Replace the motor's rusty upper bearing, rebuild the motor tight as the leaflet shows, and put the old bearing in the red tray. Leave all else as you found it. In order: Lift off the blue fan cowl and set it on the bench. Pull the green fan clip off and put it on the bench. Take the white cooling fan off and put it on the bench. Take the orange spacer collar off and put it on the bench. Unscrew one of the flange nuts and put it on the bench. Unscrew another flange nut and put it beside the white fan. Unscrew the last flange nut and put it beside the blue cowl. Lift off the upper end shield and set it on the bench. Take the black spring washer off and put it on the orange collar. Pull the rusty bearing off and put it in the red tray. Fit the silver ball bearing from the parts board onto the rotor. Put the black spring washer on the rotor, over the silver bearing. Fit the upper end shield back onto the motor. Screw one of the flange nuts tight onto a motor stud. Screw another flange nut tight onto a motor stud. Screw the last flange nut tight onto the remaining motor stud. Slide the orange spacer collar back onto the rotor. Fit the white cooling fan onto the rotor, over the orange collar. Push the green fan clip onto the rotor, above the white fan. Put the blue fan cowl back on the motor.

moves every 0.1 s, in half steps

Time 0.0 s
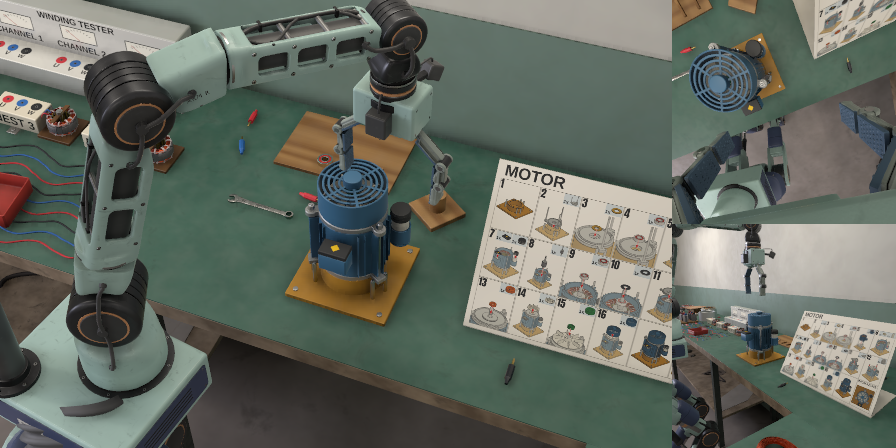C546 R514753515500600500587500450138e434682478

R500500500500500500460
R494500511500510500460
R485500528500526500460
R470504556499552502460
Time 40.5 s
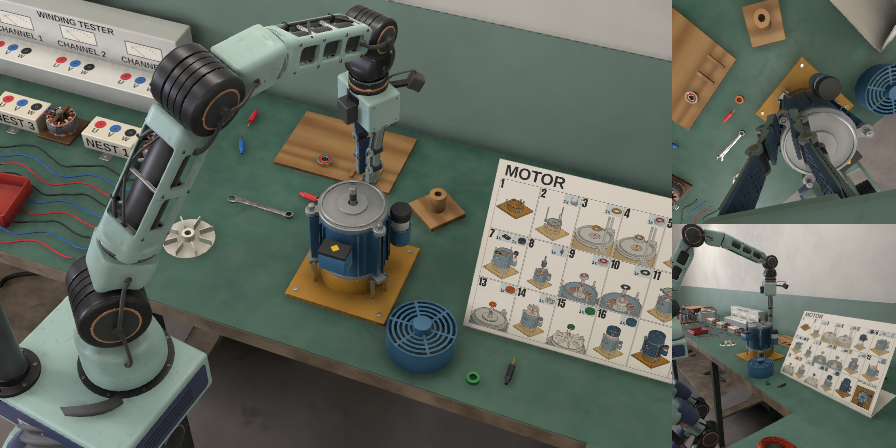C546 R506786559500600501545501411016e452691494

R500500500500616500500
R500500500500616500500
R500500500500616500500
R500500500500618500500e491500509
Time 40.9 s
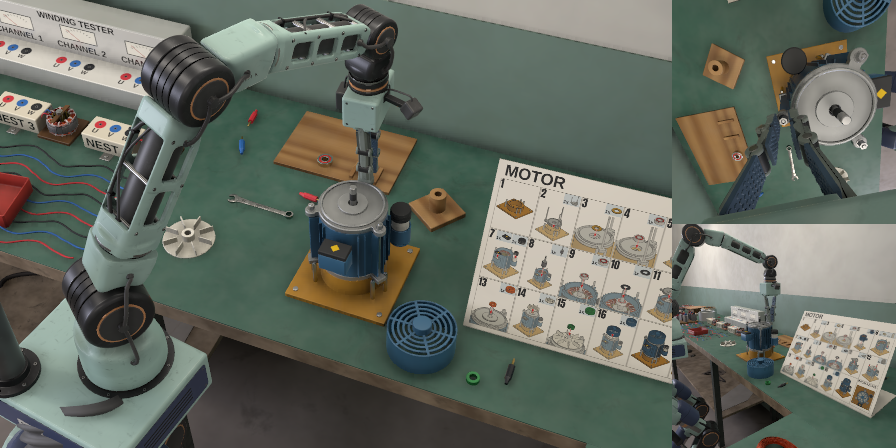C546 R507786558500600501459501409016e448691497

R499500502500614500500
R500500500500614500500
R500500500500602500500
R500500500500584500484
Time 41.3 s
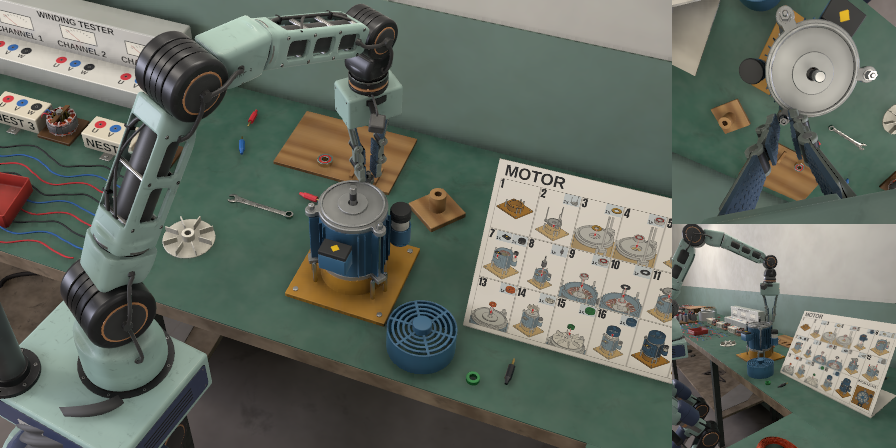C546 R507786558500600501406500466016e446691499

R500500500500548500500
R500500500500516500500
R498500499500502500500
hold
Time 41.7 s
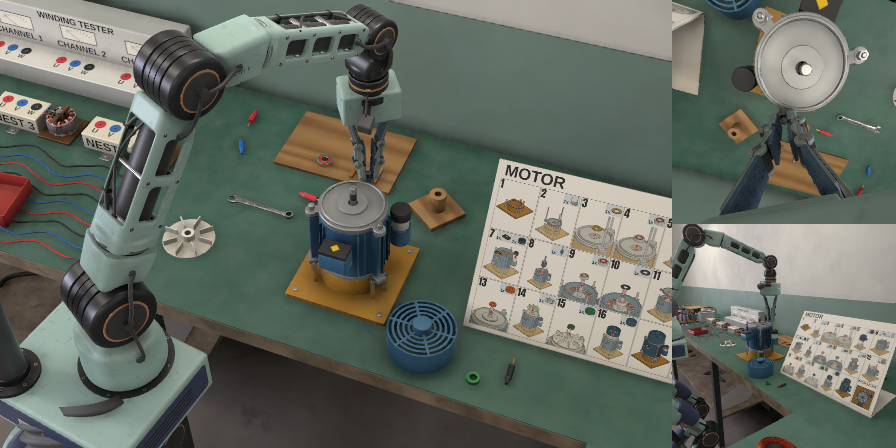C546 R507786559500600501402500480009e445691500

hold
hold
hold
R500500500500464500500
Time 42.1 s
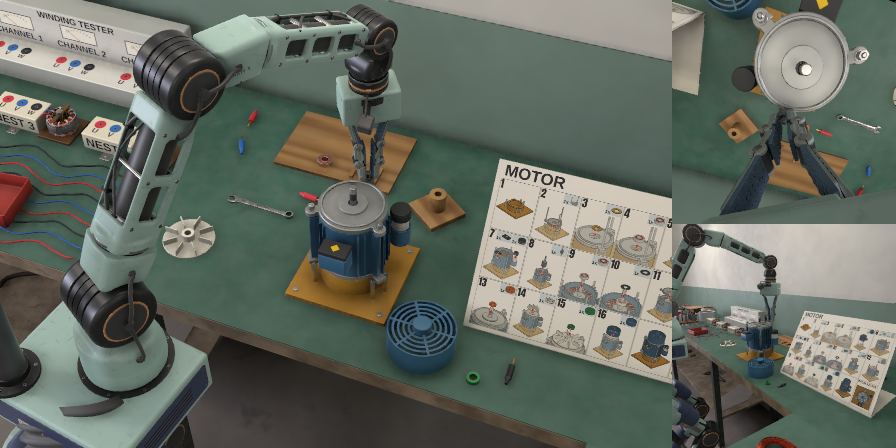C546 R507786559500600501403500477009e445691500

R500500500500428500500
R498500499500404500500
R498500499500390500500e516500483
R498500499500386500500
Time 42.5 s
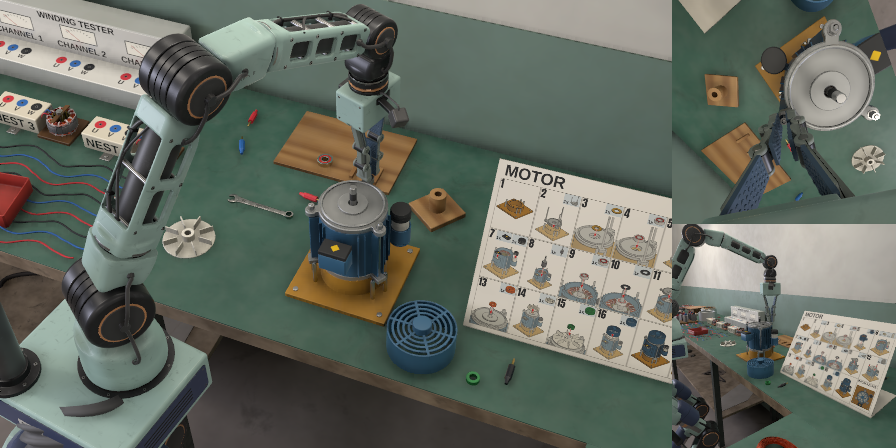C546 R507786559500600501445501416009e448691498

R498500499500382500500
R498500499500384500500
R498500499500382500500
R498500499500382500500
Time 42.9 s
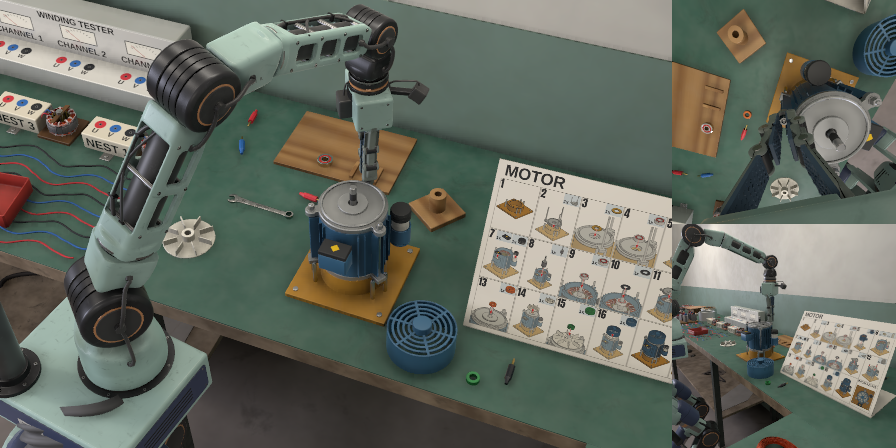C546 R507786559500600501531501405009e450691495

R498500499500382500500e520506484
R498500499500384500500
R498500499500382500500
R498500499500384500500
